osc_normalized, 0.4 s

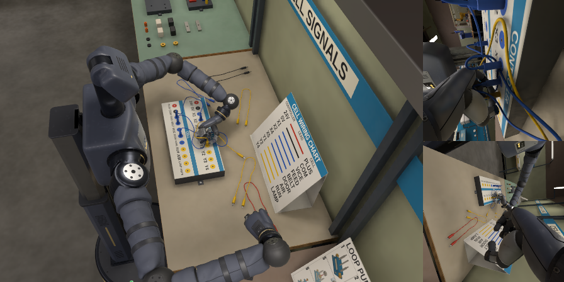R 458 -401 291, 47 31 -83, -51 86 3, 13, tips 17 27 106, 17 66 108, 6 44 74, -10 40 66, -21 39 60. L 385 125 62, -16 -78 -60, 98 -17 -4, 0, tips 14 -37 106, 18 -57 109, 6 -44 64, -10 -43 57, -22 -42 52. Base. Camera 185 -860 1385, 13 60 -79, 98 -21 1

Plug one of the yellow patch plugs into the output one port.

[0.000, 0.000, 0.000, 0.000, 0.000, 0.000, 0.74, 0.000, 0.000, 0.000, 0.000, 0.000, 0.000, 0.000, 0.000, 0.000, 0.000, 0.000, 0.000, 0.000, 0.000, 0.000, 0.006, 0.059, 0.179, 0.000, 0.000, 0.000, 0.70, -0.002, 0.117, 0.030, -0.020, -0.119, 0.041, 0.000, 0.006, 0.036, 0.001, 0.023, 0.049, 0.005, 0.013, 0.033, 0.000, 0.000, 0.000]
